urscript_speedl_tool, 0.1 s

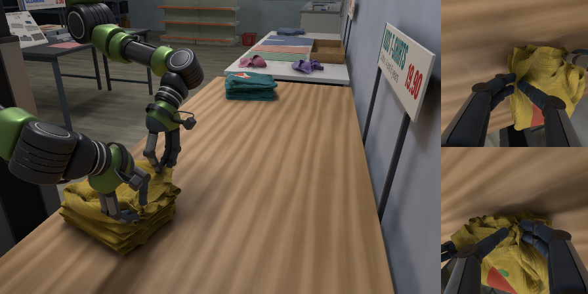R -170 410 541, 24 94 26, -52 35 -78, 19, tips 0 -18 144, 12 18 146, -12 18 146. L -136 390 675, -7 98 -20, -56 -20 -80, 0, tips 0 13 146, 12 -5 148, -12 -5 147. Base. Camera 504, 0 45 89, 100 0 0

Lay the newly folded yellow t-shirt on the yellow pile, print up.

speedl(in_tool([-0.002, -0.009, 0.003, 0.00, 0.00, 0.00]), a=5) # right
rq_move(204) # right
set_thumb([0.000, 0.000, 0.000]) # right
set_index([0.000, 0.000, 0.000]) # right
set_middle([0.000, 0.000, 0.000]) # right
speedl(in_tool([0.000, 0.000, 0.000, 0.00, 0.00, 0.00]), a=5) # left
rq_move(255) # left
set_thumb([0.000, 0.000, 0.000]) # left
set_index([0.000, 0.000, 0.000]) # left
set_middle([0.000, 0.000, 0.000]) # left
set_base([0.000, 0.000, 0.00])
